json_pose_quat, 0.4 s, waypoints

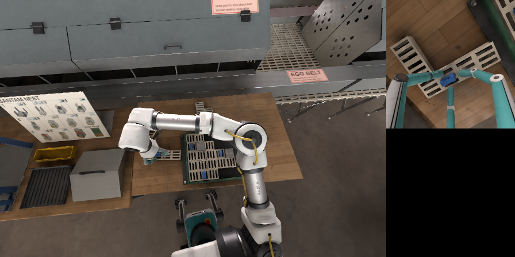R 566 141 36, 0 0 -100, -96 -29 0, 37, tips 0 -25 200, 21 12 199, -21 13 200. Base. Camera 414 -15 720, 35 -8 -93, -22 -98 0
{"arm": {"position": [0.566, 0.141, 0.036], "rotation": [0.000, -0.805, 0.594, 0.001], "gripper": 0.037, "thumb": [0.000, -0.025, 0.200], "index": [0.021, 0.012, 0.199], "middle": [-0.021, 0.013, 0.200]}, "base": [0.000, 0.000, 0.000]}

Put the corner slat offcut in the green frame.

{"arm": {"position": [0.566, 0.141, 0.033], "gripper": 0.034, "thumb": [0.000, -0.022, 0.200], "index": [0.018, 0.010, 0.199], "middle": [-0.018, 0.011, 0.200]}}
